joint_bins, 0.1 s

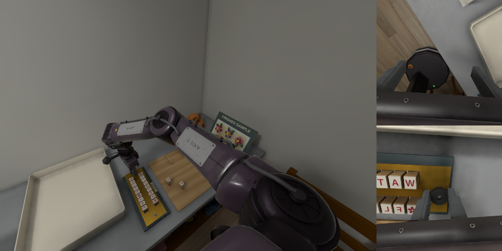R joints 91 14 -130 44 -61 28 -139, 642 -227 44, 1 0 -100, 100 -7 1, 28. L joints 153 42 -146 114 -68 36 -172, 444 268 292, 0 0 -100, 67 -75 0, 110. Torso joints 740. Base. Camera 115 -65 668, 54 -62 -58, -75 -66 0

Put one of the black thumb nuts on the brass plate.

124 128 138 121 120 122 159 0 128 128 128 128 128 128 128 255 128 128 128 128
